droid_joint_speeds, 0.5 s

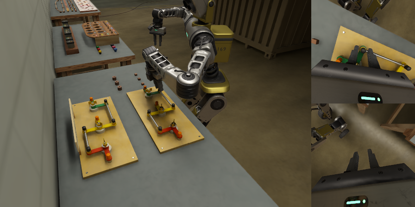R joints 129 89 -119 137 -82 97 -18, 280 -321 961, 0 0 -100, 91 -41 0, 28. L joints 67 70 -67 134 -80 94 -83, 270 222 916, -21 -14 -97, -56 83 0, 28. Torso joints 375. Base. Camera 270 1192 1496, 2 -82 -58, -100 -1 -1

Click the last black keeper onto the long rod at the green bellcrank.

[0.00, 0.00, 0.00, 0.00, 0.00, 0.00, 0.00, 0.75, 0.22, -0.01, 0.18, -0.03, 0.30, 0.22, 0.06, 0.75, 0.000, 0.000, 0.000, 0.000]
